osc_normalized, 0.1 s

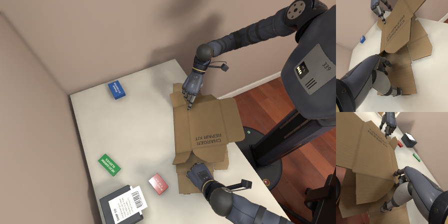R 458 -119 50, -1 3 -100, 54 84 2, 70, tips 15 -12 123, 16 103 125, 6 44 74, -10 40 67, -21 39 59. L 488 239 17, 4 1 -100, -26 97 0, 51, tips 17 -1 124, 15 -91 125, 6 -43 74, -10 -41 66, -22 -39 60. Base. Camera 623 381 776, -4 -52 -85, -100 9 0

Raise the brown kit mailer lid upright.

[0.000, 0.000, 0.000, 0.000, 0.000, 0.000, -0.15, 0.000, 0.000, 0.000, 0.000, 0.000, 0.000, 0.000, 0.000, 0.000, 0.000, 0.000, 0.000, 0.000, 0.000, 0.000, 0.000, 0.000, 0.000, 0.000, 0.000, 0.000, 0.24, 0.000, 0.000, 0.000, 0.000, 0.000, 0.000, 0.000, 0.000, 0.000, 0.000, 0.000, 0.000, 0.000, 0.000, 0.000, 0.000, 0.000, 0.000]
